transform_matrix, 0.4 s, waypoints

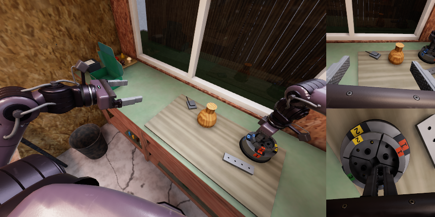R 572 -281 99, 0 0 -100, -79 61 0, 8. L 421 271 337, 79 -53 -31, -55 -84 4, 110. Base. Camera 128 30 632, 63 25 -74, 37 -93 0
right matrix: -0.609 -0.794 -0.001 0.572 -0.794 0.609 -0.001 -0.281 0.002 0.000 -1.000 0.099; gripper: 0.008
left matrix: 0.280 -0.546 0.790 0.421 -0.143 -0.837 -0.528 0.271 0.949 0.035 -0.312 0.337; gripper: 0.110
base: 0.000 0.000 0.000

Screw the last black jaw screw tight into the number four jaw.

right matrix: -0.602 -0.799 -0.002 0.573 -0.799 0.602 -0.002 -0.281 0.003 0.001 -1.000 0.099; gripper: 0.023
left matrix: 0.280 -0.546 0.790 0.421 -0.144 -0.837 -0.528 0.271 0.949 0.034 -0.312 0.337
